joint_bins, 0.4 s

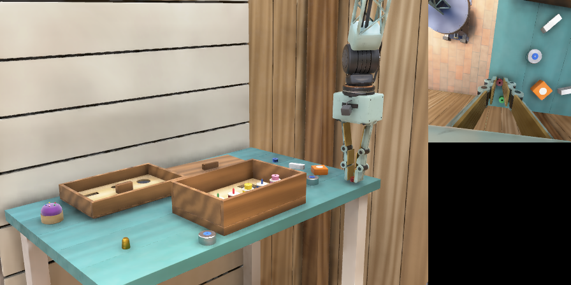R joints 90 51 101 0 28 -132, 37 -797 32, 0 0 -100, 66 -75 1, 19. Torso joints 178. Base. Camera 442 604 484, 1 -97 -24, -100 0 -2

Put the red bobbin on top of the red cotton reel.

112 111 145 128 128 144 23 128 128 128 128
